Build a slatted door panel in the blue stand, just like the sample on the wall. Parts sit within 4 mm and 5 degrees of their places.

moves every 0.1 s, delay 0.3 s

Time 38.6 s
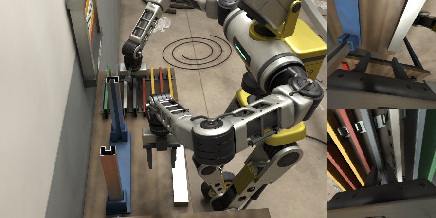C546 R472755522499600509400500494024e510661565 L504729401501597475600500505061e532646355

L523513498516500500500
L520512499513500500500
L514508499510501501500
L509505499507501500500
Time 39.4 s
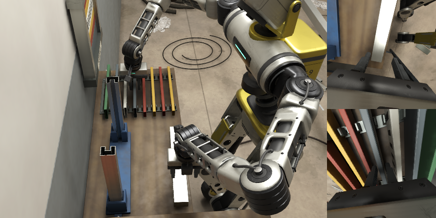C546 R472755522499600509400500494024e510661565 L520738400499599512600500503061e554653337

hold
hold
R500500500500500500476
hold
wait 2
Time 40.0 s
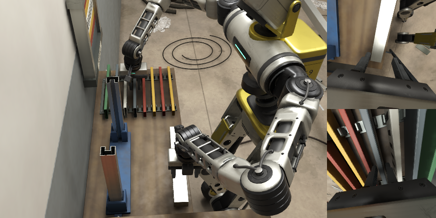C546 R472755522499600509400500494016e510661565 L520738400499599512600500503061e553653337

R500493500
R500482500
R501468497
R502457491
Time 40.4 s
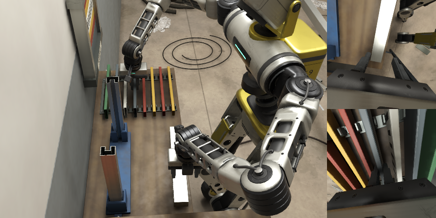C546 R472754522499600509400500494012e510661565 L519738400500599512600500503061e553653337

R505454482
R507455473e494486496
R508457467
R508459464
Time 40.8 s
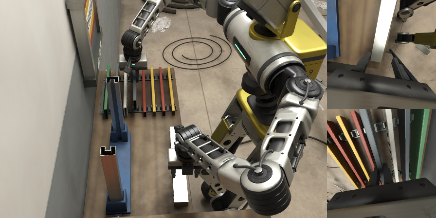C546 R473736517499600509400500494012e513657568 L519738400499599512600500503061e553653337

R507461462
R506461461
R505462460e479481473
R504464459
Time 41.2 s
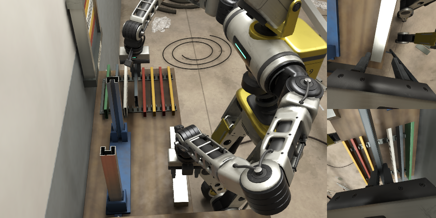C546 R476718501499600509400500494012e507651562 L519738400500599512600500503061e553653337

R503465458
R503465457
R504465457
R503465457
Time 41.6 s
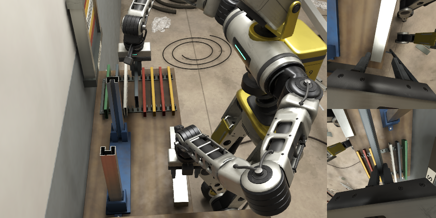C546 R478704486499600509400500494012e498643550 L519738400499599512600500503061e554654337

R502466457
R502466457e492479459
R499468456e495480457
R493471455e497484454
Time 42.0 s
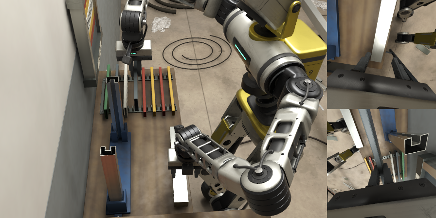C546 R479688465499600509400500494012e492635533 L519738400499599512600500503061e553654337

R487476454e499489452
R481479453e501492449
R478483454e504496447
R475488455e508499445
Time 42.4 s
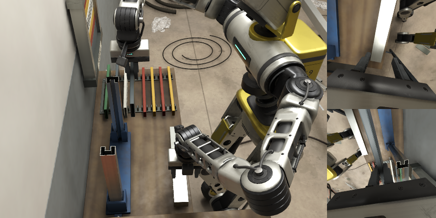C546 R475676445500600509400500494012e490628513 L519738400499599512600500503061e553654337

R475495461
R479503469
R486512480 L500500500
R492520491
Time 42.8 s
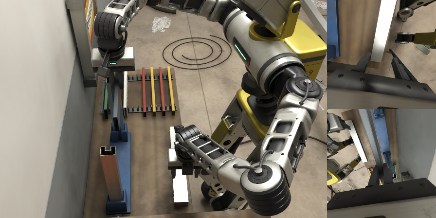C546 R466672427500600509400501494012e493628490 L519738400499599512600500503061e553654337

R496521498
R499517501
R500514501
R500515500
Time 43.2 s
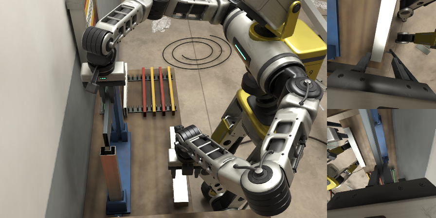C546 R463679423499600509400500494012e494632482 L519738400499599512600500503061e554654337

R500513500
hold
hold
hold
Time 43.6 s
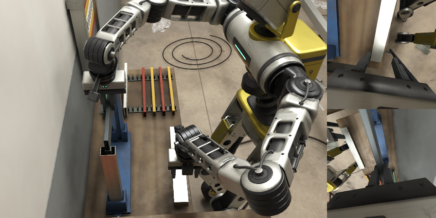C546 R463685423499600509400500494012e493635484 L519738400499599512600500503061e554654337

hold
R500508500
R500517500
R500528501
R500535500
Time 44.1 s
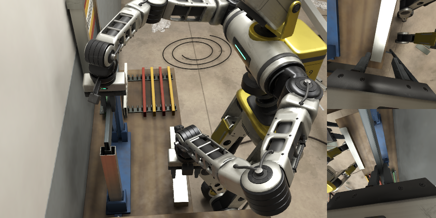C546 R463687423499600509400500494012e492636484 L519738400499599512600500503061e554654337

R500543500
R500548500
R500550500
R500550500
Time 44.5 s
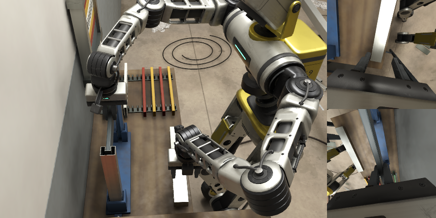C546 R463699423499600509400500494012e491643485 L519738400499599512600500503061e554654337

R500550500
R500550500
R500549500
R500547500
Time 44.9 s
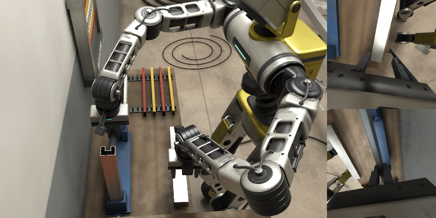C546 R463721423499600509400500494012e490655483 L519738400499599512600500503061e554654337

R500540500
R500532500
R500523500
R500517500
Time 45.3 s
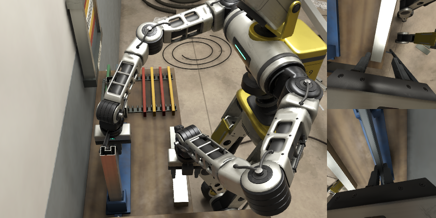C546 R463745423500600509400500494012e493667480 L519738400499599512600500503061e554654337

R500512500
R500508500500500500511
R500504500
hold
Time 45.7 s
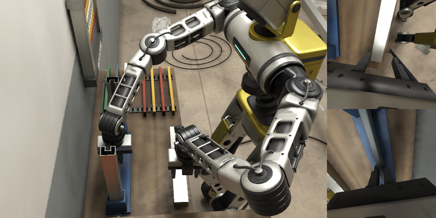C546 R463753423499600509400500494012e495672478 L519738400499599512600500503061e554654337

hold
hold
R500500500
hold
hold
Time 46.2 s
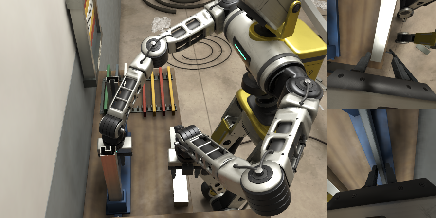C546 R463754423499600509400500494023e495673477 L519738400499599512600500503061e554654337

R500487500
R502475500
R513470504
R526473509
R539481515
R547490519e490481528
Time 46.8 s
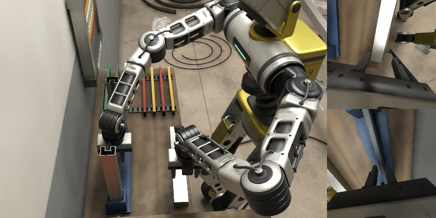C546 R467744424499600509400500494023e492667481 L519738400499599512600500503061e554654337

R545495528
R536496538
R521498548
R506498553
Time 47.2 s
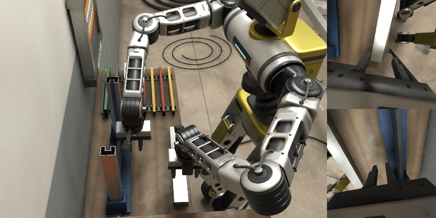C546 R483740432499600508400499494023e487659494 L519738400499599512600500503061e553653337

R499498556
R497498556
R497499556
R496499556e513491551
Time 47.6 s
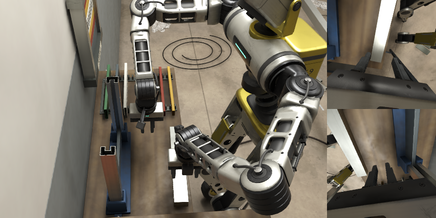C546 R488738454499600508400499494023e485655515 L519738400499599512600500503061e553653337

R496502556
R495506555
R493512553
R492517552
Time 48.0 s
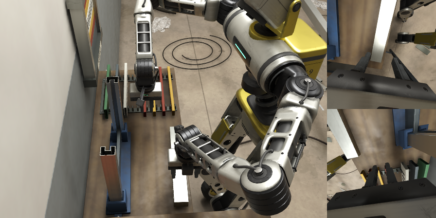C546 R486739481499600508400500494023e491652538 L519738400499599512600500503061e553654337

R493521551e526512537 Le500500499
R493523550e527514533
R495523547
R496522542e523511522
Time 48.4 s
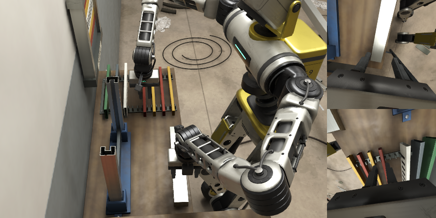C546 R483746503500600508400500494023e502655556 L520738400499599512600500503061e554653337

R498522534
R499522525
R499519514
R499516507
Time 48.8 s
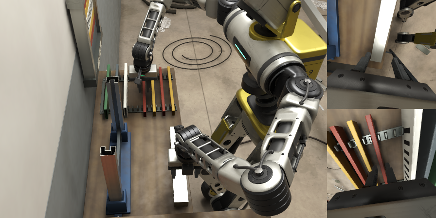C546 R482755519500600509400500494023e511660566 L519738400499599512600500503061e554654337

R499509502
hold
hold
hold
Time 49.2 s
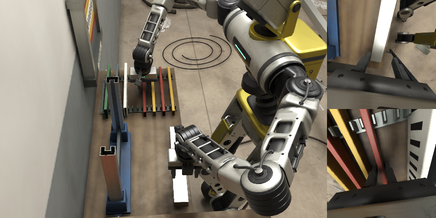C546 R481762523500600509400500494023e512662566 L519738400499599512600500503061e554654337

hold
R500500500500500500477
hold
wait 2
R500493500
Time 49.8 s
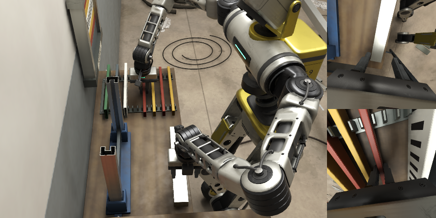C546 R481762523499600509400500494011e511662566 L519738400499599512600500503061e554654337

R500482500
R500468497
R500457492
R500454483
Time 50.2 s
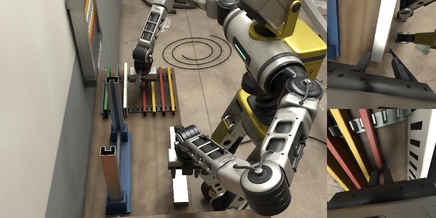C546 R481757523499600509400500494012e513661567 L519738400499599512600500503061e554654337

R500457471
R500461463e481488486
R499463459e477486479
R499464459e476485477
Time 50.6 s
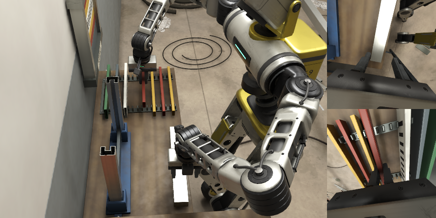C546 R481738514499600509400500494012e514656569 L519738400499599512600500503061e554654337

R500464459
R500464458
R500464458
R499464459
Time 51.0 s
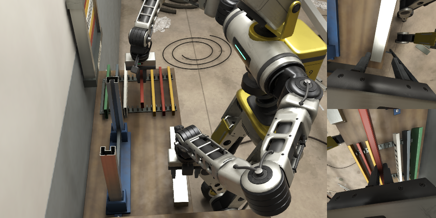C546 R481722496499600509400500494012e504650559 L519738400499599512600500503061e554653337

R499464459
R499463459
R500463459e488478463
R499464458
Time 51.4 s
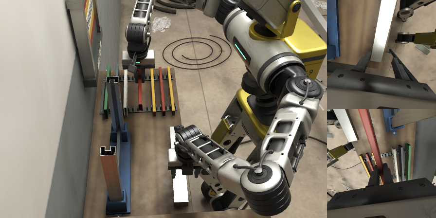C546 R481708480499600509400500494012e495643545 L519738400499599512600500503061e553654337

R498465458
R495467457
R491470456
R485475454
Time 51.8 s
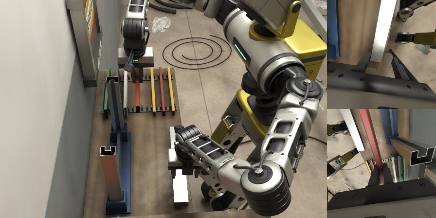C546 R480691460500600509400500494012e491634528 L519738400499599512600500503061e554654337

R480480453
R477484454
R474488456
R475495461
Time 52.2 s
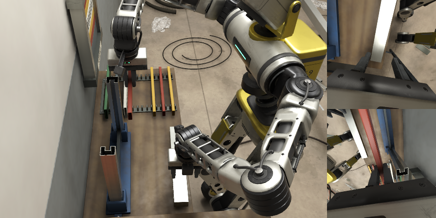C546 R473680440500600509400501494012e489630508 L519738400499599512600500503061e554654337

R479503469
R486512480
R493520491
R496522498
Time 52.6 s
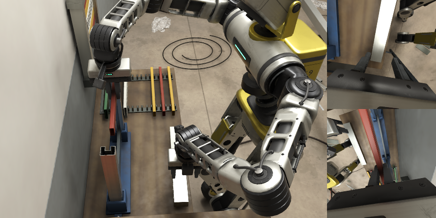C546 R464679424500600509400501494012e493632486 L519738400499599512600500503061e554654337

R498517501
R499515501
R500516500
R500513500
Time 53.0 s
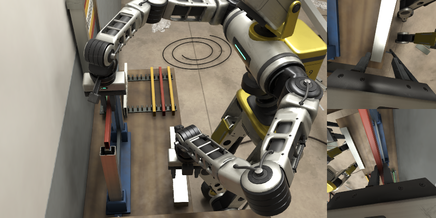C546 R463687423499600509400500494012e492636484 L519738400499599512600500503061e554654337

R500506500
hold
hold
R500508500
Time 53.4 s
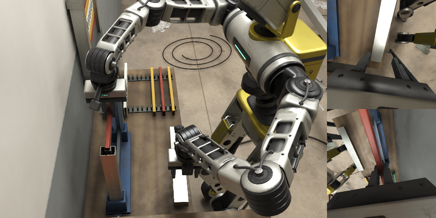C546 R463692423499600509400500494012e492638484 L519738400499599512600500503061e554654337

R500517500
R500528500
R500535500
R500543500
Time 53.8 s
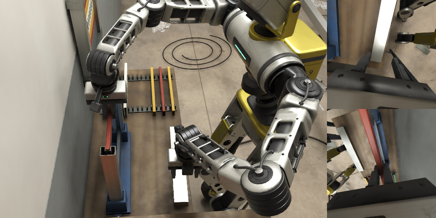C546 R463696423499600509400500494012e491640484 L519738400499599512600500503061e554654337

R500547500
R500549500
R500548500
R500547500
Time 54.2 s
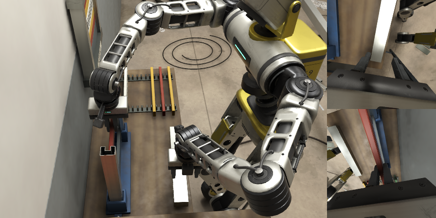C546 R463716423500600509400500494012e490649484 L519738400499599512600500503061e554654337

R500544500
R500536500
R500528500
R500521500
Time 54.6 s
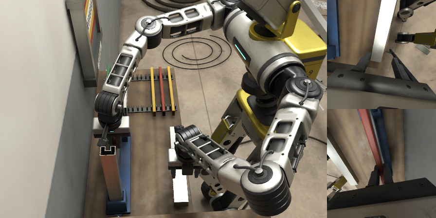C546 R463736423500600509400500494012e491661482 L519738400499599512600500503061e554654337

R500517500
R500512500
R500507500500500500511
R500503500
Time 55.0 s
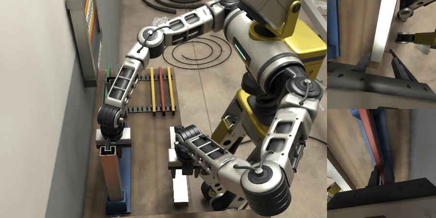C546 R463745423499600509400500494012e493667480 L519738400499599512600500503061e554654337

hold
hold
hold
hold
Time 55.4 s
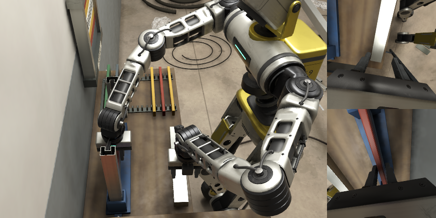C546 R463747423499600509400500494023e493668479 L519738400499599512600500503061e554654337

R500488500
R502476500e495481507
R513471504
R526475510
R540485515
R547495519
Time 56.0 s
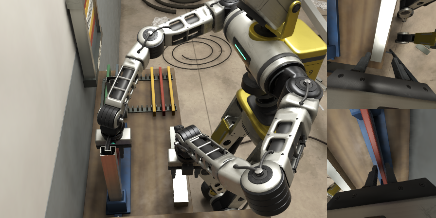C546 R465738423499600509400500494023e491662483 L519738400499599512600500503061e553653337

R545502527
R538504536
R524507546
R511509552
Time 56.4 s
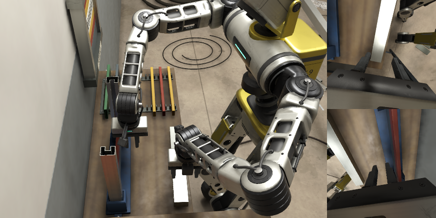C546 R481735430499600508400500494023e487655495 L520738400499599512600500503061e553653337

R504510555e500494548
R503510555
R502509555
R502509555
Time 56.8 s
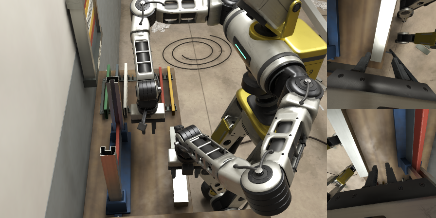C546 R490738450499600508400500494023e485653514 L519738400499599512600500503061e553653337

R502509555
R502510555
R502510554
R502510554e530508551
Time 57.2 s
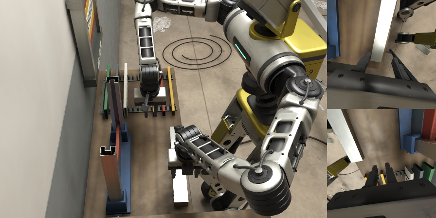C546 R491742474499600508400500494023e490653536 L519738400499599512600500503061e553653337

R501511554e538515552
R501514554e539515544
R499517550e536510535
R498521543
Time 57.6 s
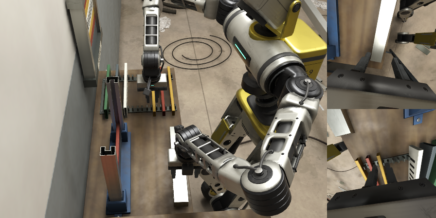C546 R492747501500600508400500494023e503657558 L519738400499599512600500503061e554654337

R498522534
R498522525
R499519514
R499515507
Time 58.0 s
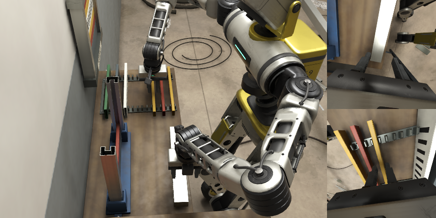C546 R491754518500600509400500494023e516660570 L519738400499599512600500503061e554654337

R500509502
hold
hold
hold
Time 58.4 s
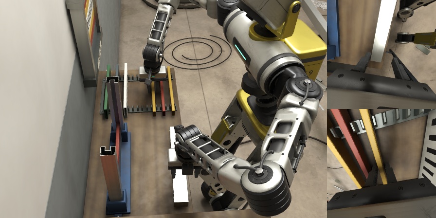C546 R491762524500600509400500494023e516662570 L519738400499599512600500503061e554654337

R500500500500500500477
hold
hold
hold
R500493500
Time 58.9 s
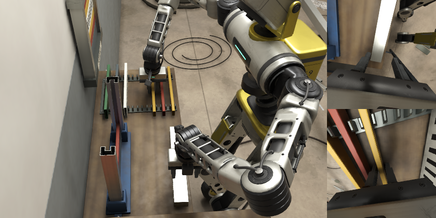C546 R491762524499600509400500494011e516662570 L519738400499599512600500503061e554654337

R500481500
R499468497
R499457492
R497454482
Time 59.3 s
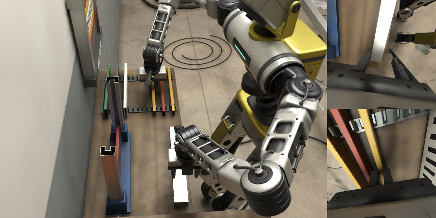C546 R491756523499600509400500494012e518661571 L519738400499599512600500503061e554654337

R496457471
R495461462e476490484
R494463459e471488477
R494464458e470485474
